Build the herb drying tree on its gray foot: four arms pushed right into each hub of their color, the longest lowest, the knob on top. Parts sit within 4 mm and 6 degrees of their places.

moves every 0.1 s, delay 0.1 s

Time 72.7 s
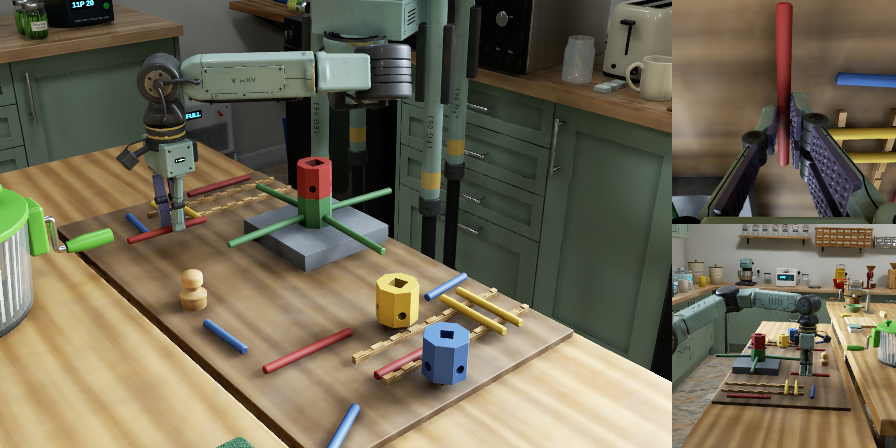C525 R439639555500600499444500583011e528582573

R544472509501530500500
R549472510501535500500e545501512
R549474510500535499500e542504513
R544479509500530499500
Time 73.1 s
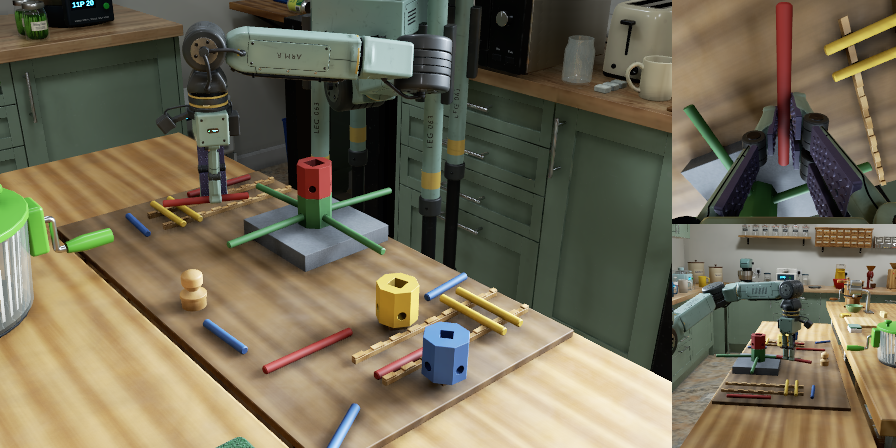C525 R458627559499600499486500599011e545582578

R539484508501523499500
R529491506501514499500
R519497504501508499500
R509501502
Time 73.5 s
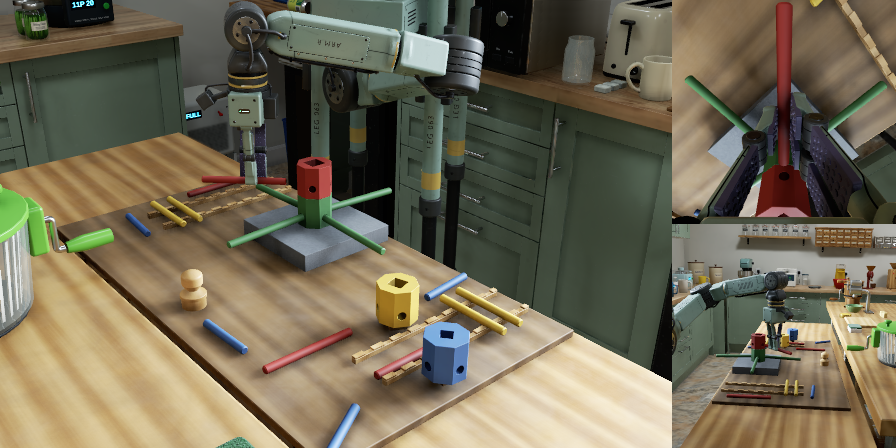C525 R470623561499600500509500600011e555583582

R503501501500501500500
hold
hold
hold
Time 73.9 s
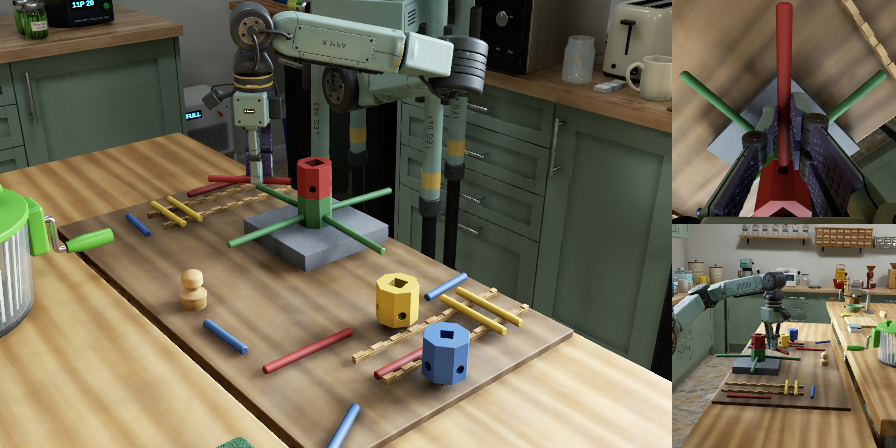C525 R471623562499600500511500599011e557584583

R501501499
R503501499
R504500499
R505499499
R505500499
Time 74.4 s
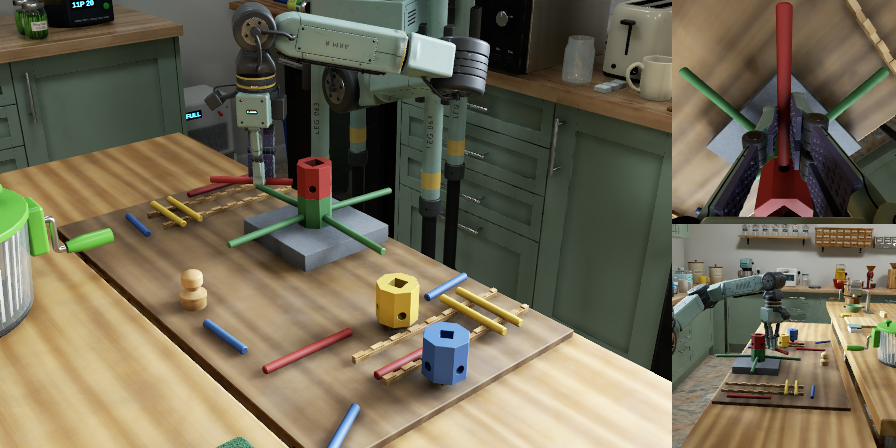C525 R473623561499600500511500599011e558584583

R505500500
R505500500
R505500500
R506500499
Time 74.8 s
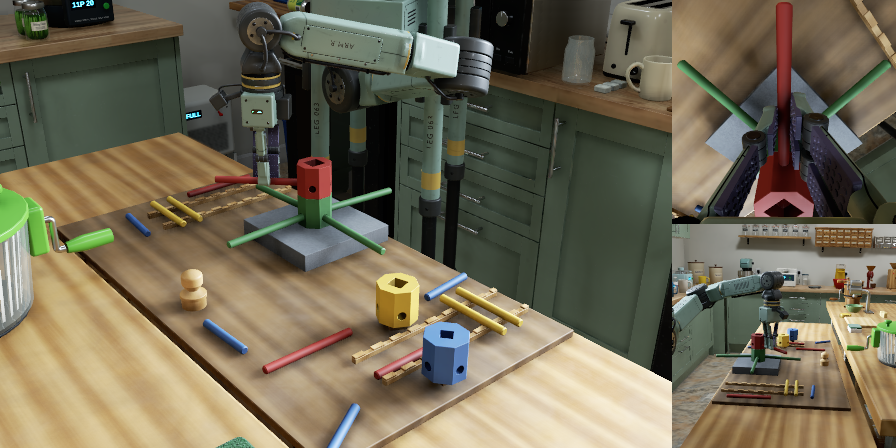C525 R475623561499600500511500599011e560584584

R506500499
R505500500
R505500500
R505500500
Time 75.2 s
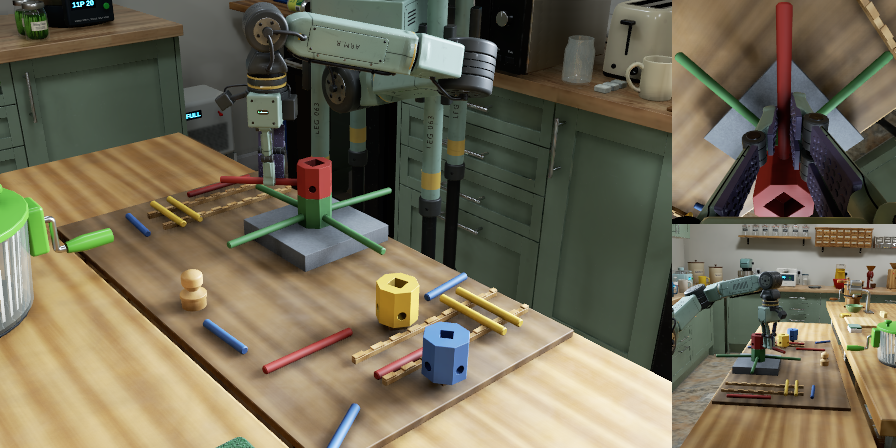C525 R477623561499600500511500599011e561585585

R506500499
R506500499
R506500499e505495505
R504500500e503492505
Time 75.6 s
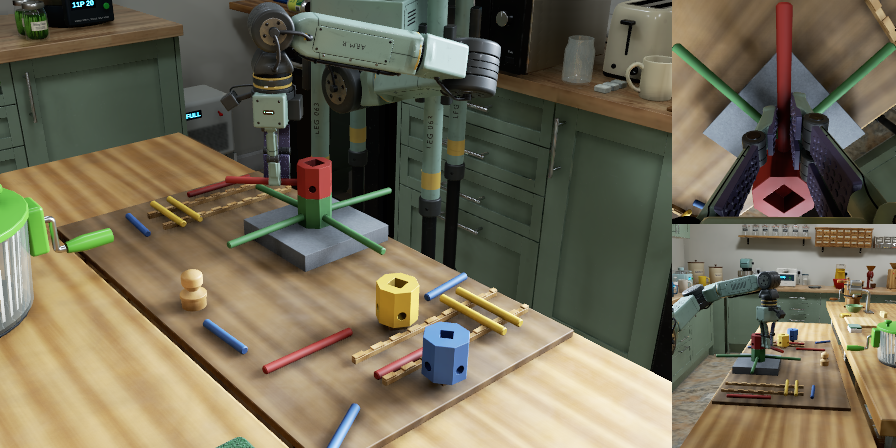C525 R480623560499600500511500599011e564585586

Re501494503
hold
hold
R500500500500500500512
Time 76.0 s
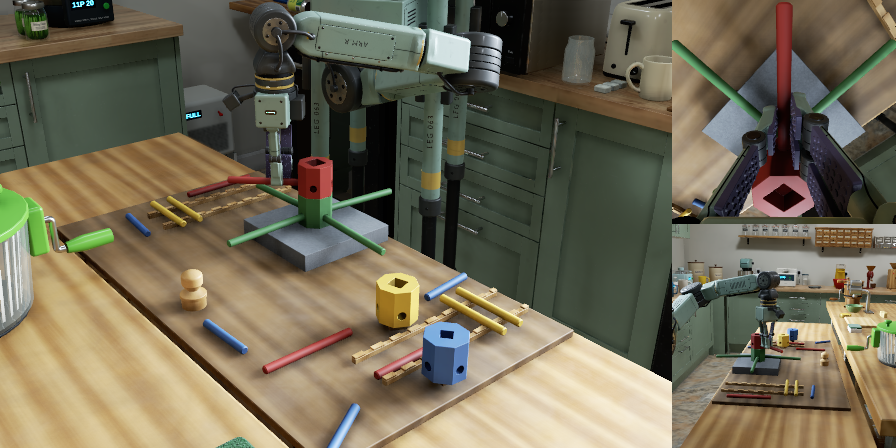C525 R480623560499600500511500599011e564583587

hold
hold
hold
hold
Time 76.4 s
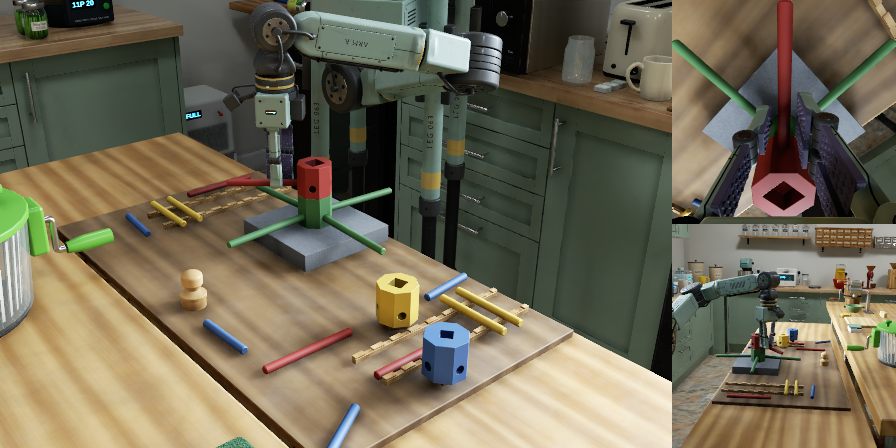C525 R480623560500600500511500599023e564583587

hold
R500490500
R498481502500502500500
R489481511500510500500
R480489522500520500503
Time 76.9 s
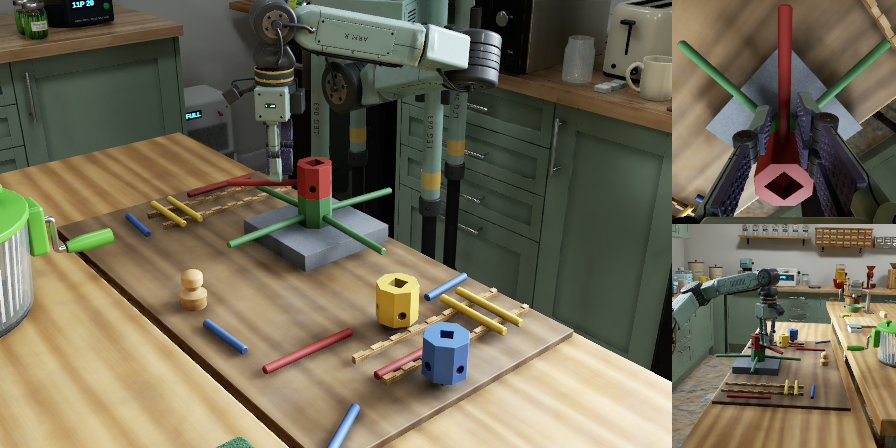C525 R480619561499600500512500599023e563581587

R473498530500532500500
R471505535500541500504e479506485
R474510534500544500500e482498491
R477512533500545500500e482500491
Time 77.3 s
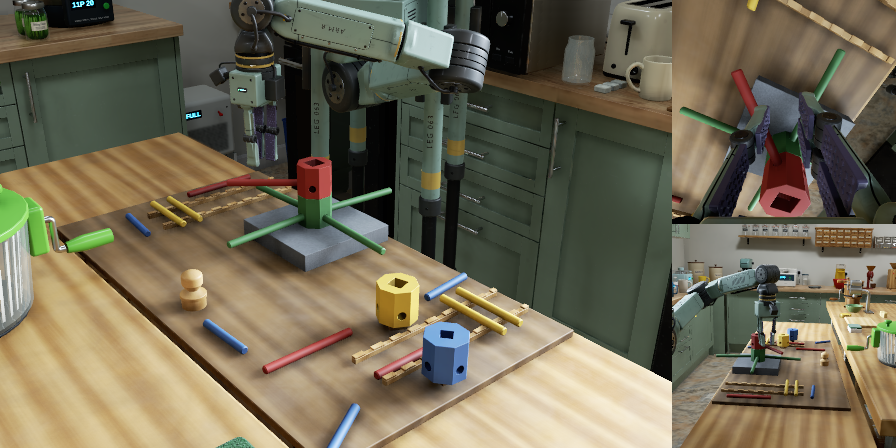C525 R470618572500600500551500586027e556582583

R480512530500544500500e481509488
R480512529501545500503e482503490
R480513529501544500500e481501491
R481513529500544500500e478508488
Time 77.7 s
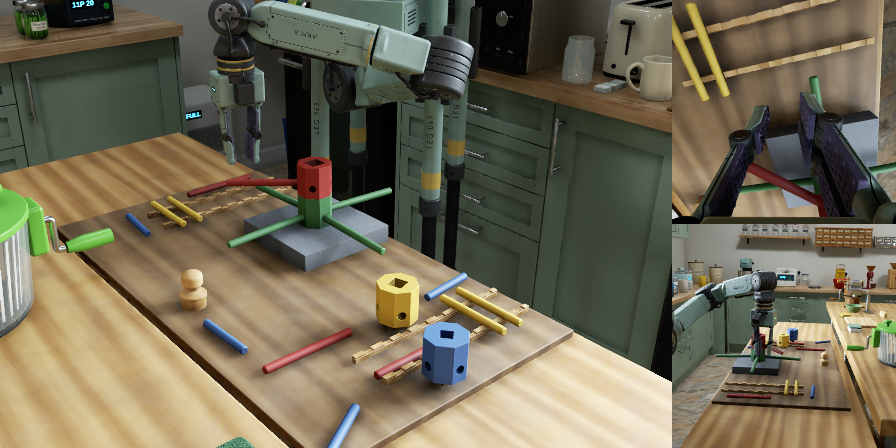C525 R460623587500600500596500529030e546582578

R481514529500544501500e474516486
R480514531501545501500e475504491
R479515532500544500500e472501492
R478517534500543500500e466506490
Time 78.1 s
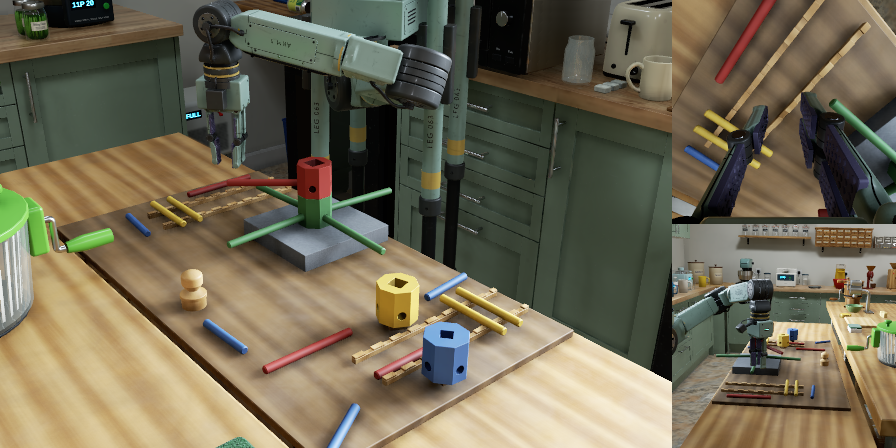C525 R452628598500600500596500473030e538585574

R479520533500537500500
R482521529500529500500
R488518518500516501500
R495514507501506501500
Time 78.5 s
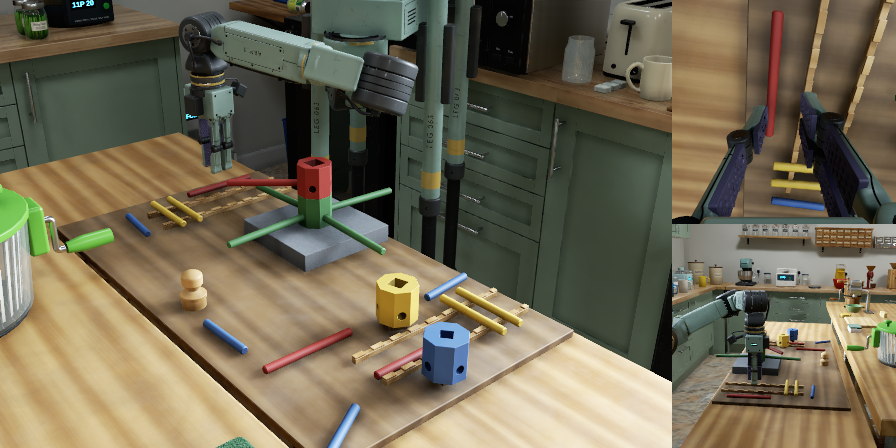C525 R444636611500600499569499427030e523588571

R499508501
hold
hold
R500506500
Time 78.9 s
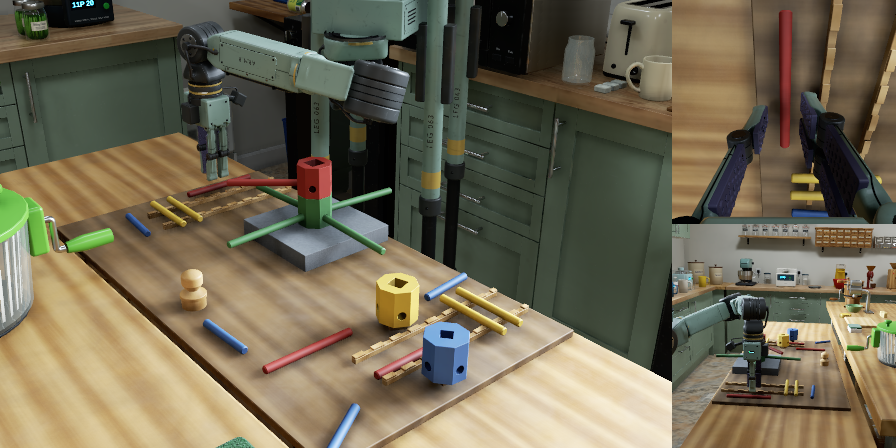C525 R443640613500600500565501424030e522591570

R501513500
R501517500
R500515500500500500492
R500510500
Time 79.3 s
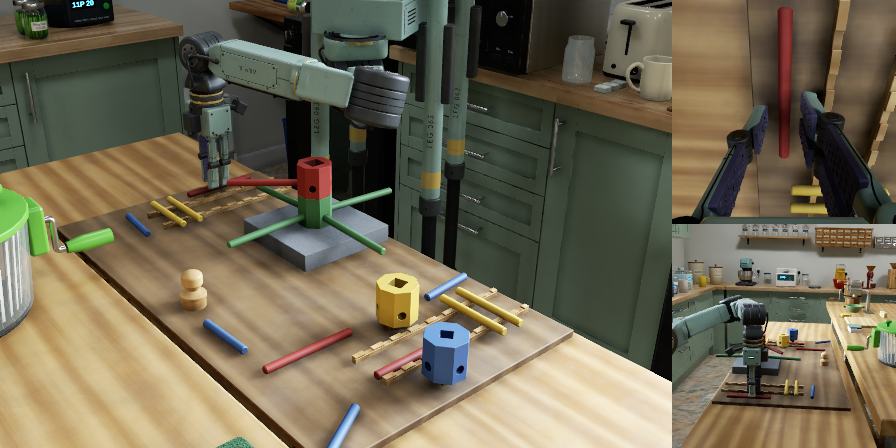C525 R443645613500600500565501424030e522593569

R500506500
hold
hold
R500500500500500500484
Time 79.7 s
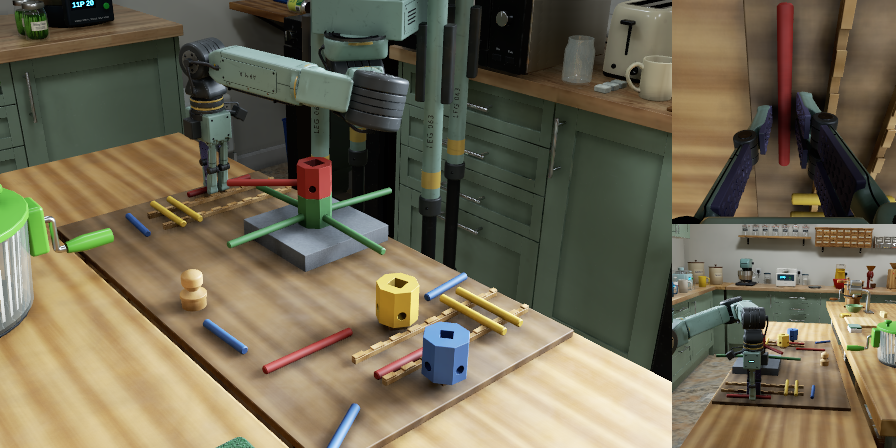C525 R443648613500600500565501424022e522594569

hold
hold
hold
hold
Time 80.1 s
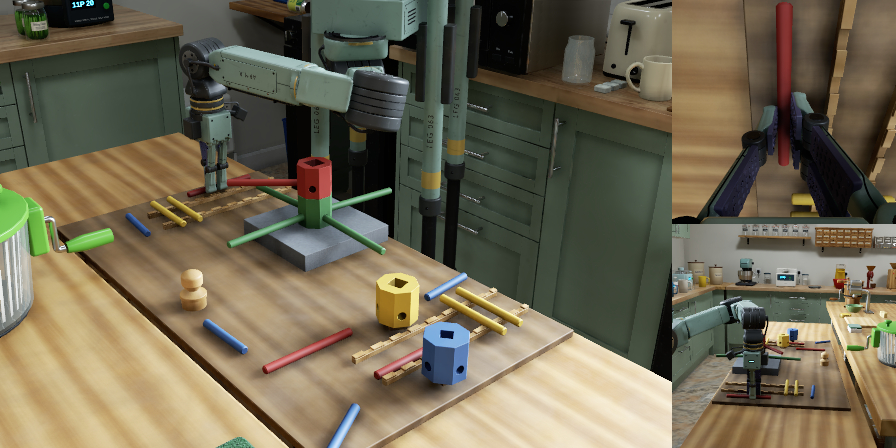C525 R443648613500600500565501424011e522594569

hold
hold
hold
R501490500
R503480498500499500500
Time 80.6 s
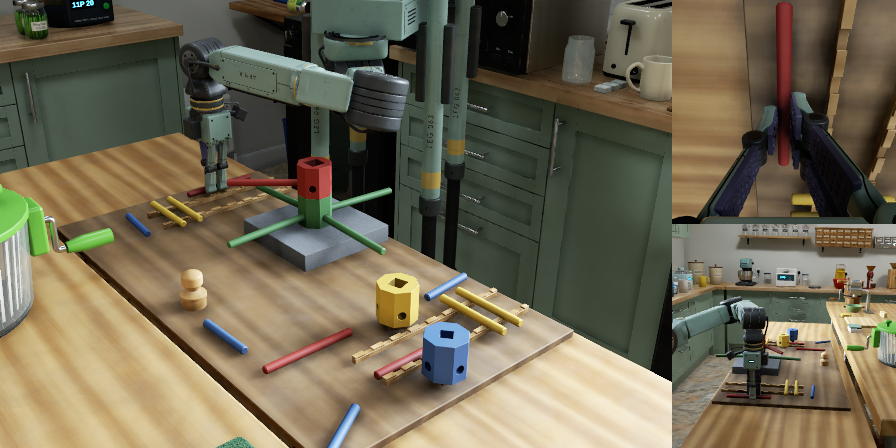C525 R443646613500600500565501424011e522594569

R516476491500495500500
R530477483500491500500
R543479477500485499500
R550478473500480499500e565485523
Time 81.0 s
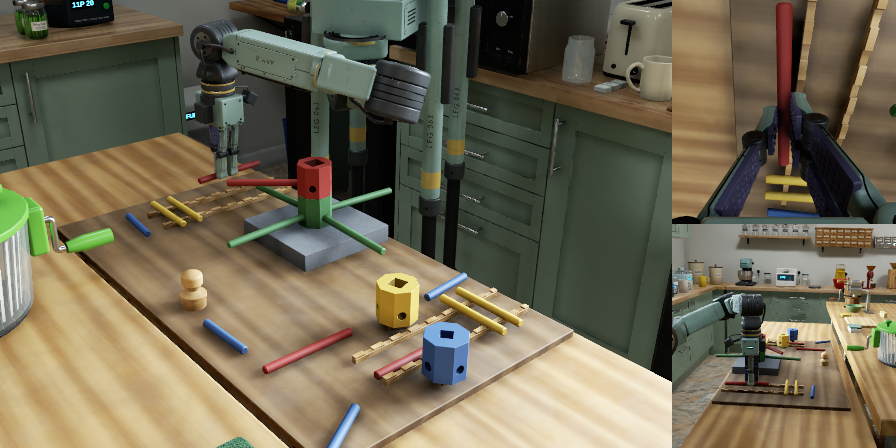C525 R451638608499600500571501430011e530591571

R553479472500476499500e570479533
R554480471500474499500e567485537
R553482472500475499500e558496536
R553483471500476499500e554492542
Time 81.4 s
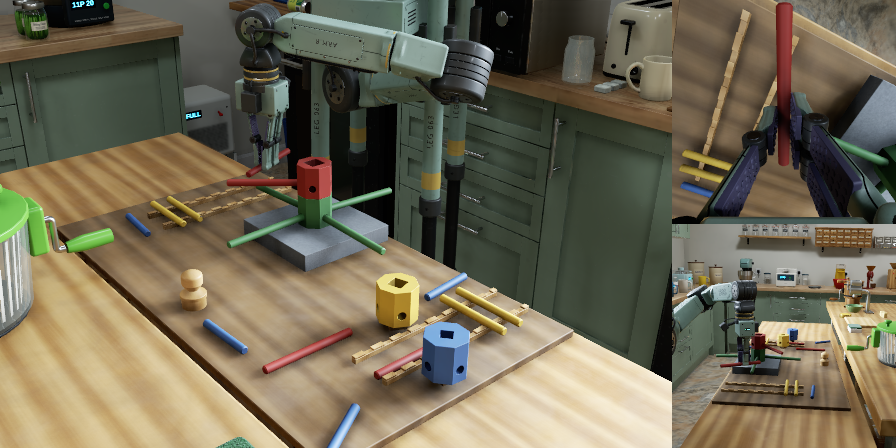C525 R473629597499600500591501458011e559586583

R551484472500478499500e548487546
R546487476500482499500e537492540
R535493481500488499500e525501527
R525498486500493499500e516504517
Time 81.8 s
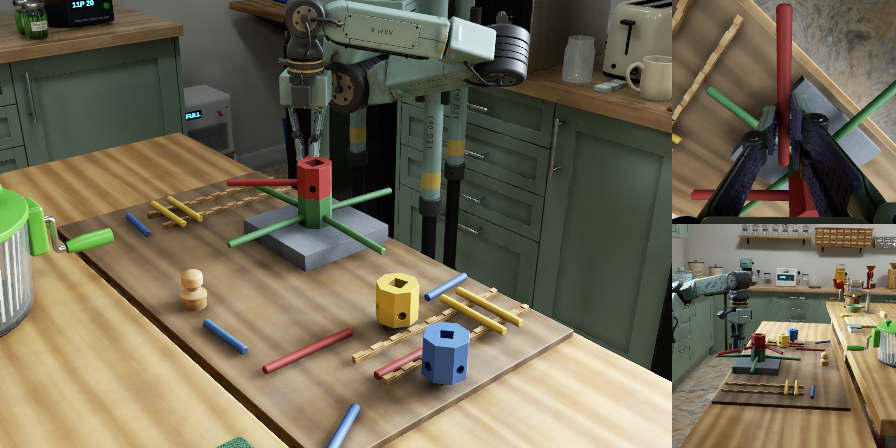C525 R495623585499600500599501487011e581584603

R512501493e508498510
R504501497e503493507
Re501494504
hold
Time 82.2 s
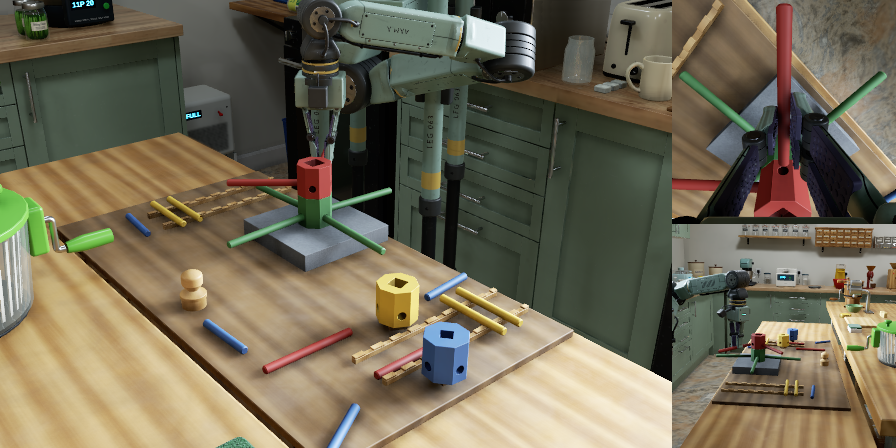C525 R498623583500600500599500490011e583583605

hold
hold
R499500498
R499500496
R499500495
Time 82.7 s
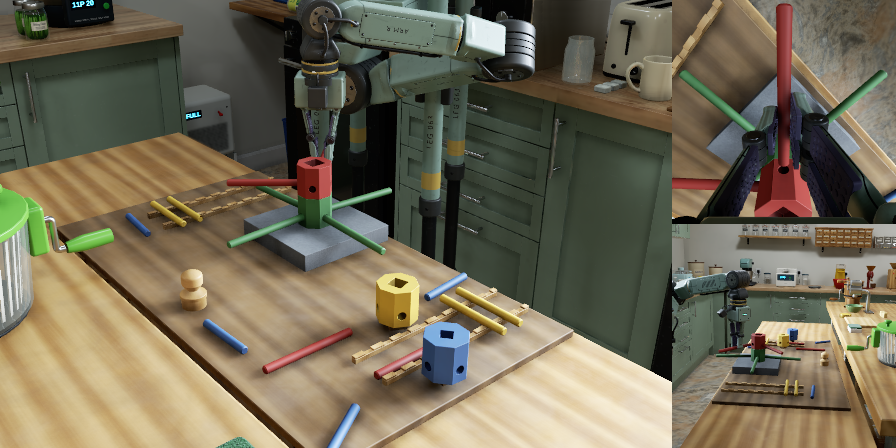C525 R498623583500600500599500490011e583582606

R499500495
R500500495
R500500494
R500500494
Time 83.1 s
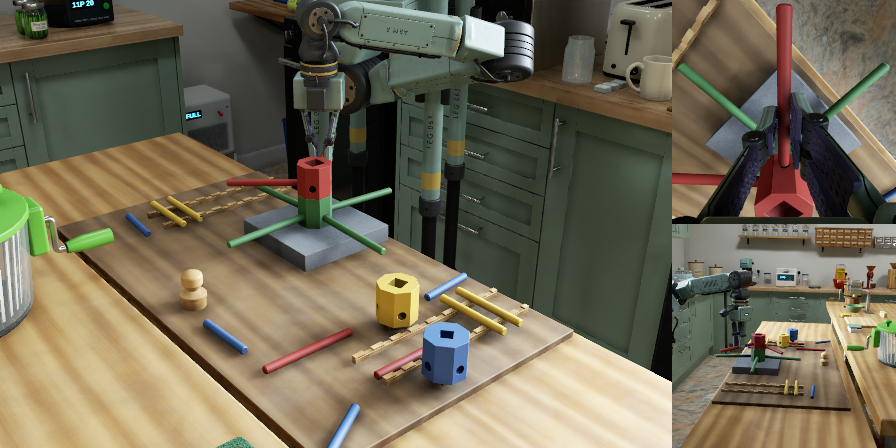C525 R498623580500600500599500490011e582583604

R499501495
R499501495
R499500495
R500499495
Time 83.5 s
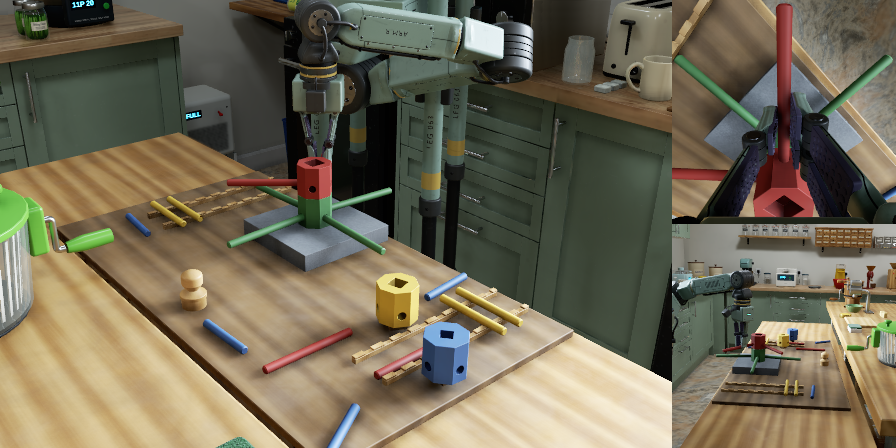C525 R497623578500600500599500490011e581583604

R500500495
R500500494
R499500494
R499500495
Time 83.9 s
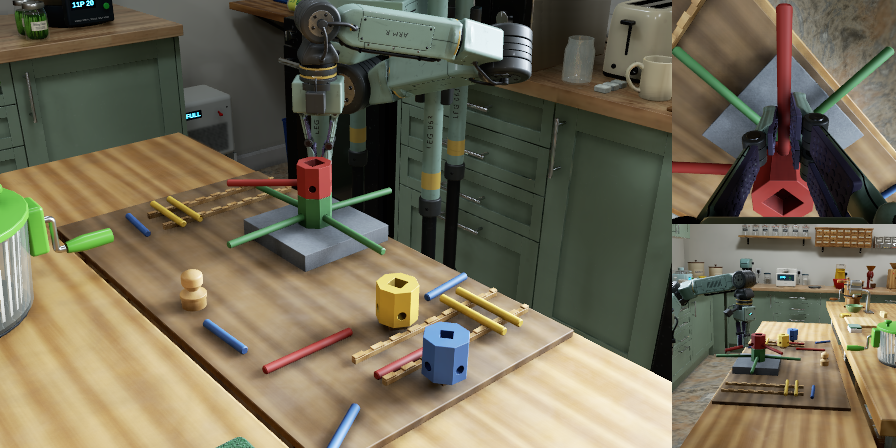C525 R497623576500600500599500490011e581583603

R500500496
R500500497499500501500
hold
R500500500500500500500
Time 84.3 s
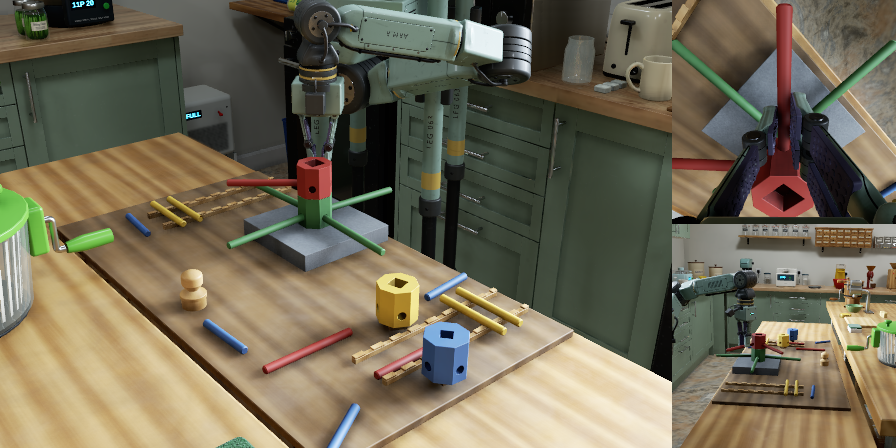C525 R497623574500600500599500490011e581583602

hold
R500500500500500500512
hold
hold
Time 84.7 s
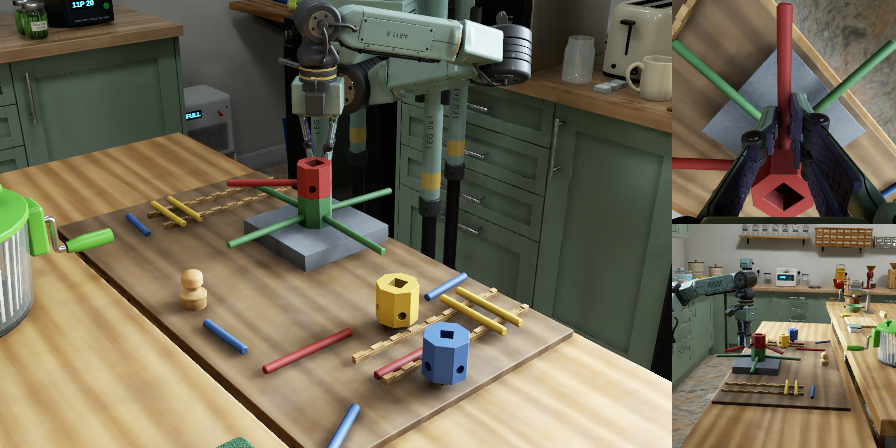C525 R497623574500600500599500490014e581583602

hold
hold
hold
R500489500
R500477500
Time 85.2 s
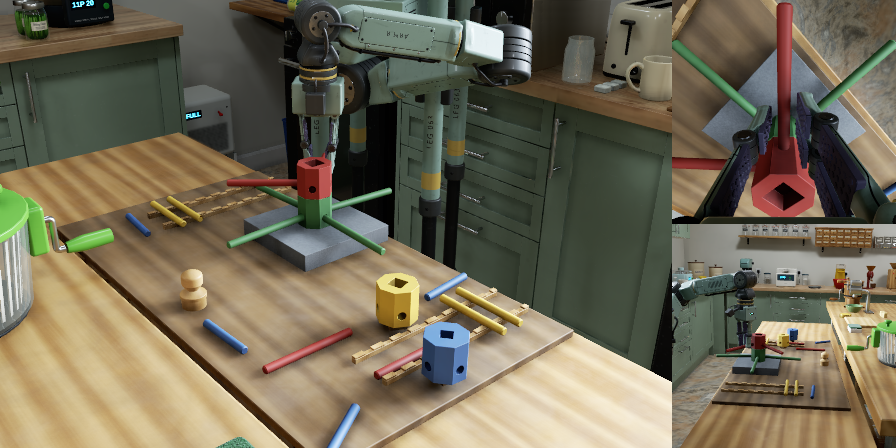C525 R497623574500600500599500490023e581584602

R500467500
R500464500e493480503
R500471500
R500481500
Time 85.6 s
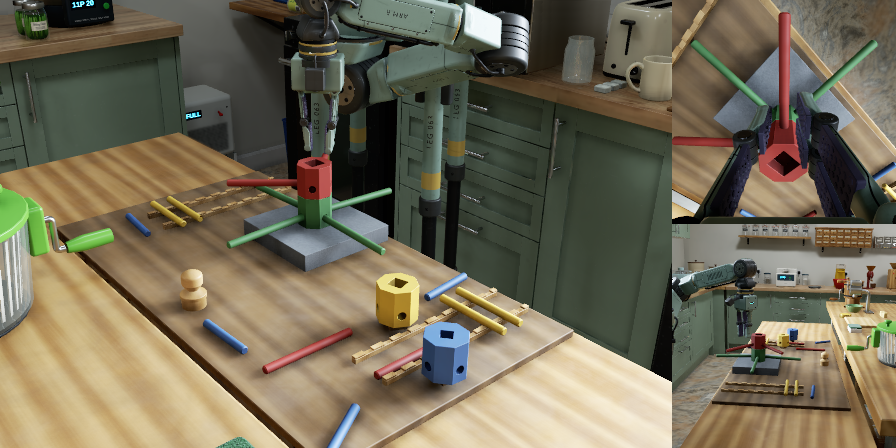C525 R497610574500600500599500490023e578576603

R500492500
hold
hold
B501501500
B509504500
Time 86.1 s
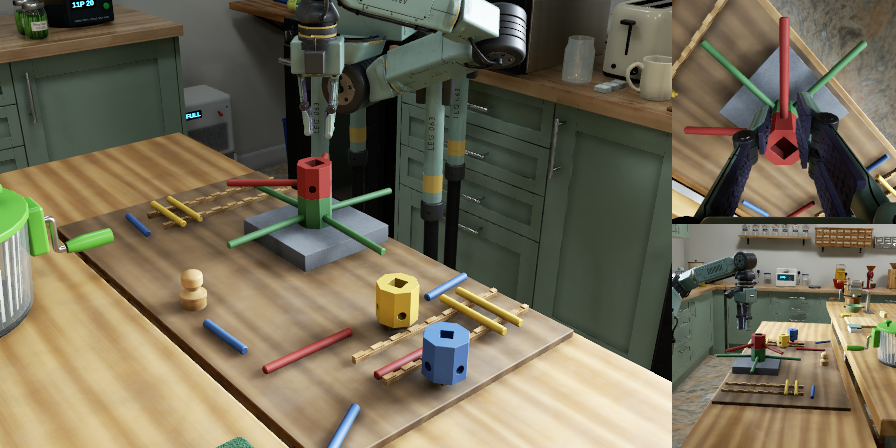C525 R497606574500600500599500490023e578575603

B523510501
B536516502
B543519502
B541518501
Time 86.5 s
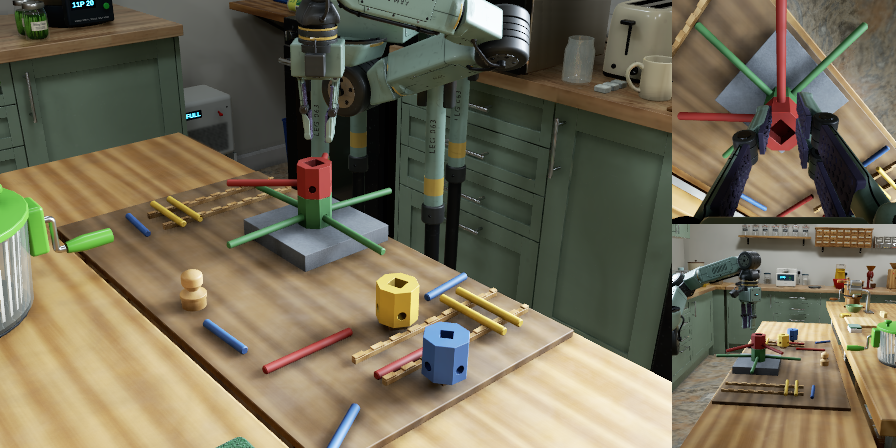C525 R498606566500600499599500490023e578575595

B531514501
B515507501
hold
hold
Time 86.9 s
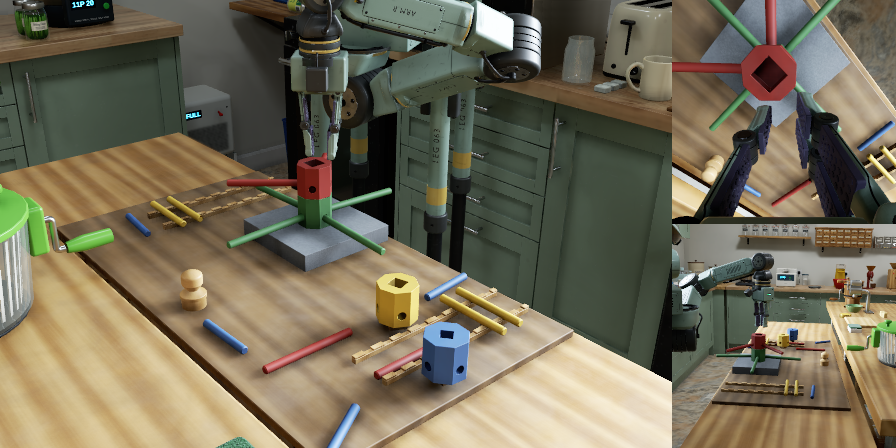C525 R499607550500600500600500490023e579575580

hold
hold
hold
hold
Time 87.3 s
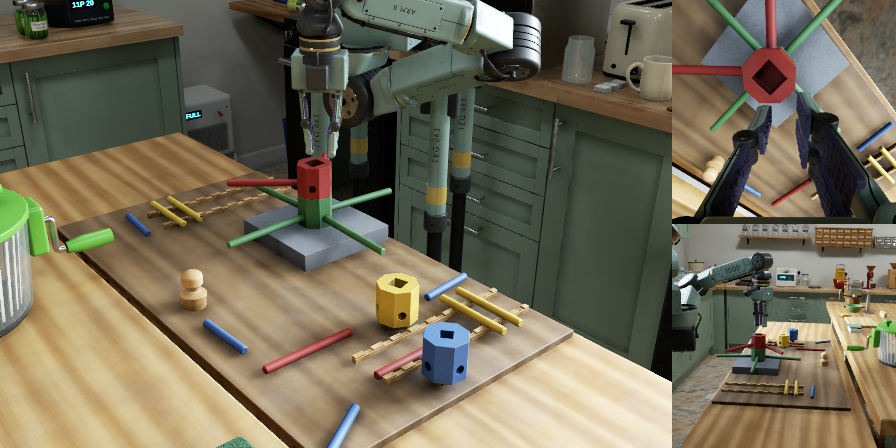C525 R499606551500600500600500490023e579575581

R500504491500495500500
R500508479500489500500
R500513465500478500500
R500516455500469500503
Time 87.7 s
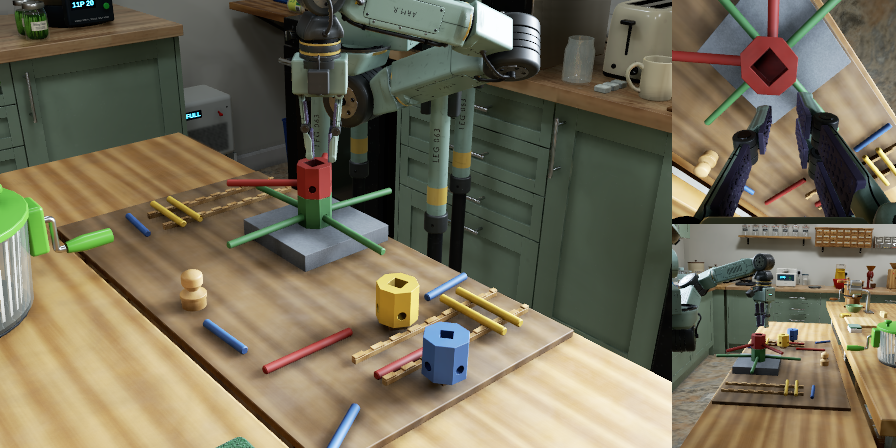C525 R499609546500600500600500501023e577575579

R500518451500462500500
R500517452499458500505
R500516455499457500500
R500515458499457500500e486506484
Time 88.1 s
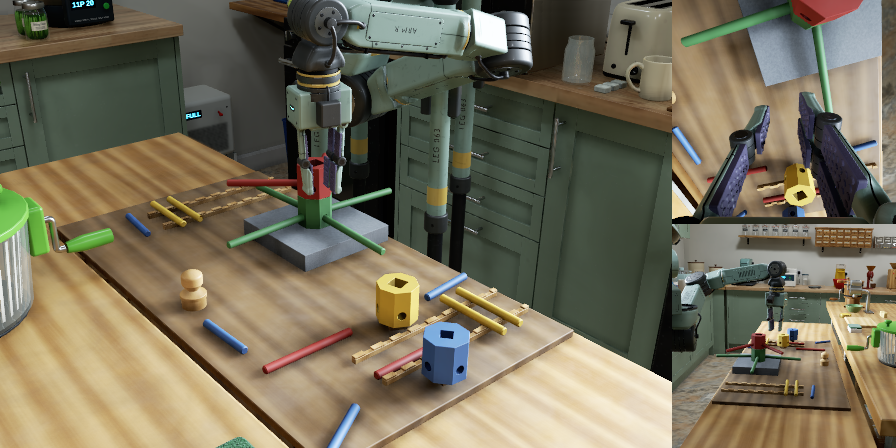C525 R499615528500600501588500547028e573573576

R500515459499457500500e486509483
R500515460499457500500
R500515459499456500500
R500515458499456500503
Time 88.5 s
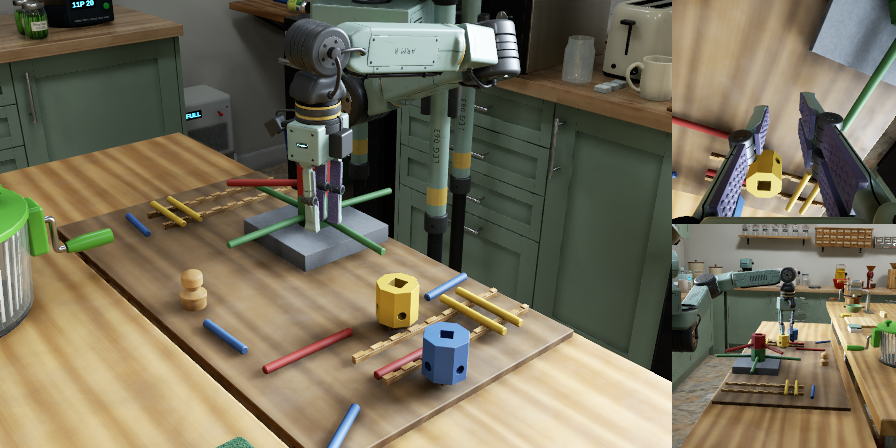C525 R499622508500600501537499593028e564575567

R500516458499457500500
R500517456499458500500
R500519453499458500500
R500521451499460500500
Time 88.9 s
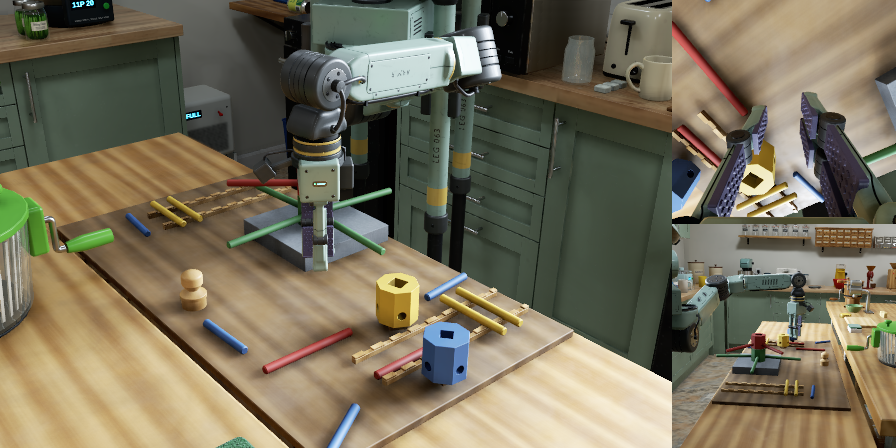C525 R499629490500600501476499597031e553578559

R499521457499468500500
R499520465499477500500
R500517480499488500500
R500514491
